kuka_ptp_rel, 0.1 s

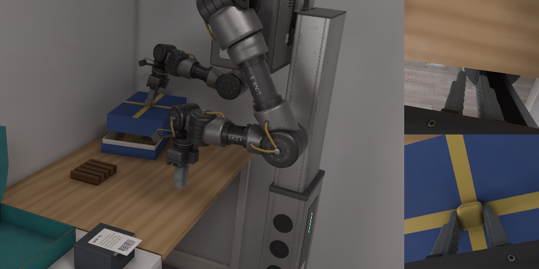R joints 20 -3 -1 88 22 -94 -34, 580 -249 947, 25 7 -97, 24 -97 -1, 31. L joints -36 -1 -2 131 -25 -95 25, 176 214 892, 0 0 -100, -1 -100 0, 17. Torso joints 945. Base. Camera -434 1378 1560, 40 -84 -36, -89 -45 7

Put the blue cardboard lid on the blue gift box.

R: PTP_REL {A1 2.19, A2 -0.17, A3 1.14, A4 -3.51, A5 -0.91, A6 1.49, A7 -0.70}
R: GRIP(0.0)
L: PTP_REL {A1 -0.01, A2 0.02, A3 -0.02, A4 0.01, A5 -0.03, A6 0.00, A7 0.06}
